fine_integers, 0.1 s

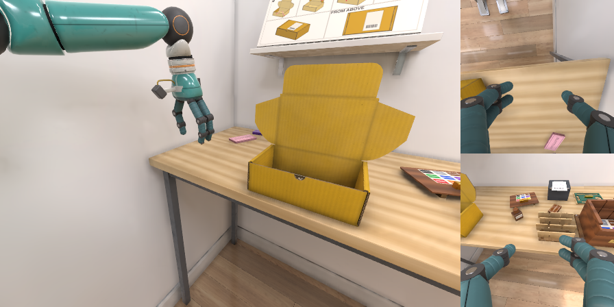R 445 -319 951, 81 13 -58, 15 -99 -1, 69, tips 0 -44 145, 12 43 147, -12 42 146. L 532 405 917, 10 -1 -99, 16 99 0, 78, tips 0 48 146, 12 -46 147, -12 -47 146. Base. Head 34 22. Camera 184 52 1056, 77 52 -38, 56 -83 0
44533,-31899,95103,-27158,-1956,-14047,6899,0,-4358,14531,1151,4261,14677,-1152,4240,14644,53201,40475,91715,2456,30300,-80,7755,0,4806,14573,1152,-4639,14688,-1152,-4679,14638,0,0,0,5917,3874

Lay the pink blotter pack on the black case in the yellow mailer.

44542,-31901,95096,-27168,-1952,-14042,6938,0,-4387,14533,1151,4291,14678,-1151,4270,14646,52162,44470,91714,5772,30051,-311,7799,0,4837,14573,1151,-4651,14685,-1151,-4713,14638,9,9,0,5915,3876
